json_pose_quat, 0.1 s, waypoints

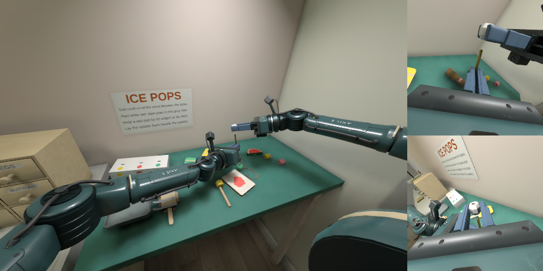R 525 -343 165, 64 71 -29, 69 -70 -19, 23. L 500 -341 90, 46 -88 -11, -82 -47 32, 4. Base. Camera 113 -35 400, 81 -33 -48, -38 -92 0
{"right": {"position": [0.525, -0.343, 0.165], "rotation": [0.292, -0.763, -0.252, -0.518], "gripper": 0.023}, "left": {"position": [0.500, -0.341, 0.090], "rotation": [0.436, 0.692, -0.275, 0.506], "gripper": 0.004}, "base": [0.000, 0.000, 0.000]}

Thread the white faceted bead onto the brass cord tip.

{"right": {"position": [0.526, -0.341, 0.159], "rotation": [0.298, -0.760, -0.239, -0.526], "gripper": 0.001}, "left": {"position": [0.501, -0.341, 0.090], "rotation": [0.438, 0.691, -0.274, 0.505], "gripper": 0.000}}
